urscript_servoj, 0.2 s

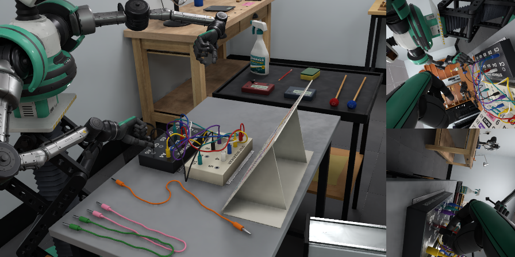R joints 8 60 -56 135 -12 -27 -17, 354 -58 889, 84 6 -54, -6 100 1, 1, tips 16 35 124, 16 59 126, 7 45 63, -10 43 56, -22 42 51. L joints 95 30 -120 30 0 110 -5, 563 202 1074, 26 -86 -43, 95 30 -1, 8, tips 15 -30 124, 15 -63 125, 6 -43 74, -10 -40 66, -22 -39 59. Torso joints 314. Base. Camera 580 -1249 1550, -6 89 -46, 100 3 -7
servoj([0.1433, 1.0432, -0.9838, 2.3533, -0.2088, -0.4632, -0.3029]) # right
rq_move(251) # right
set_thumb([0.016, 0.035, 0.124]) # right
set_index([0.016, 0.059, 0.126]) # right
set_middle([0.007, 0.045, 0.063]) # right
set_ring([-0.010, 0.043, 0.056]) # right
set_little([-0.022, 0.042, 0.051]) # right
servoj([1.6643, 0.5285, -2.1022, 0.5202, 0.0047, 1.9171, -0.0954]) # left
rq_move(233) # left
set_thumb([0.015, -0.030, 0.124]) # left
set_index([0.015, -0.063, 0.125]) # left
set_middle([0.006, -0.043, 0.074]) # left
set_ring([-0.010, -0.040, 0.066]) # left
set_little([-0.022, -0.039, 0.059]) # left
set_torso([0.314])
set_base([0.000, 0.000, 0.0000])

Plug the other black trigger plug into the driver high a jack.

servoj([0.1438, 1.0445, -0.9848, 2.3550, -0.2074, -0.4648, -0.3033]) # right
rq_move(255) # right
set_thumb([0.017, 0.050, 0.120]) # right
set_index([0.018, 0.044, 0.120]) # right
set_middle([0.006, 0.045, 0.063]) # right
set_ring([-0.010, 0.042, 0.056]) # right
servoj([1.6656, 0.5305, -2.1025, 0.5242, 0.0043, 1.9152, -0.0953]) # left
rq_move(232) # left
set_thumb([0.015, -0.029, 0.125]) # left
set_index([0.015, -0.063, 0.126]) # left
set_ring([-0.010, -0.040, 0.065]) # left
set_little([-0.021, -0.040, 0.059]) # left
set_base([0.000, 0.000, -0.0003])
